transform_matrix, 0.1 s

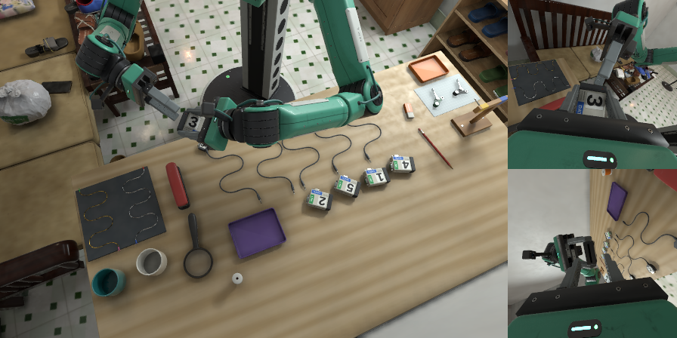R 602 169 282, -3 93 -36, -4 -36 -93, 45. L 605 215 276, 17 -87 -47, -95 -26 14, 49. Camera 836 539 869, -33 -20 -92, -53 84 1
right matrix: 0.999 -0.044 -0.032 0.602 0.014 -0.357 0.934 0.169 -0.053 -0.933 -0.356 0.282; gripper: 0.045
left matrix: 0.248 -0.954 0.170 0.605 -0.423 -0.264 -0.867 0.215 0.872 0.143 -0.469 0.276; gripper: 0.049

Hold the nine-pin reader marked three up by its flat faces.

right matrix: 0.998 -0.048 -0.032 0.601 0.013 -0.364 0.931 0.199 -0.057 -0.930 -0.362 0.274
left matrix: 0.247 -0.954 0.169 0.605 -0.422 -0.264 -0.867 0.216 0.872 0.143 -0.468 0.276; gripper: 0.039
